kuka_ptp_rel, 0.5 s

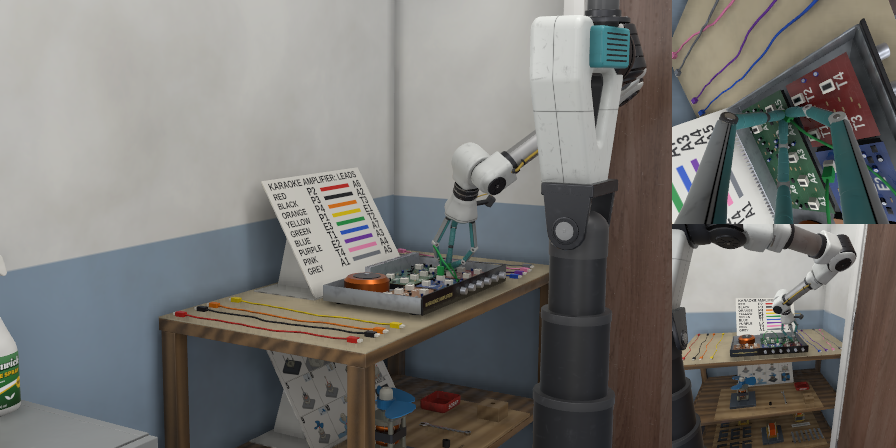R joints 72 76 -113 112 34 -57 -58, 516 -508 889, 35 -30 -89, -45 78 -44, 4, tips 0 -5 197, 9 4 198, -9 4 199. Torso joints 496. Base. Camera -606 1649 1345, 55 -82 -15, -83 -56 0

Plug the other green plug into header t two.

PTP_REL {A1 1.33, A2 1.30, A3 1.22, A4 1.95, A5 1.78, A6 -1.91, A7 -1.87}
GRIP(4.3)
SET_thumb({thumb_x 0.0, thumb_y 2.8, thumb_z -1.5})
SET_index({index_x -4.4, index_y -1.3, index_z -2.4})
SET_middle({middle_x 3.6, middle_y -1.6, middle_z -2.0})
